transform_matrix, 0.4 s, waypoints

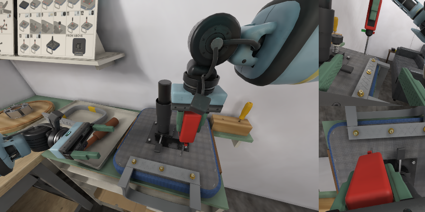R 399 -82 263, 1 1 -100, 6 100 2, 42. L 402 180 196, -6 -100 -1, -100 6 -1, 90. Base. Head 0 35. Camera 185 0 485, 82 0 -57, 0 -100 0
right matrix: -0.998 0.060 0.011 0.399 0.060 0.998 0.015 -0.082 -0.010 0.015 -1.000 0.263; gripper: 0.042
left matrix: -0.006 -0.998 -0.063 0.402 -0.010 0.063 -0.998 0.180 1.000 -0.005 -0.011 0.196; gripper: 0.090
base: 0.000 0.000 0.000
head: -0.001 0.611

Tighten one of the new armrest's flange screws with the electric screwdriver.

right matrix: -0.998 0.060 0.012 0.398 0.061 0.998 0.021 0.037 -0.011 0.021 -1.000 0.260; gripper: 0.032
left matrix: -0.002 -0.998 -0.055 0.403 -0.008 0.055 -0.998 0.178 1.000 -0.001 -0.008 0.197
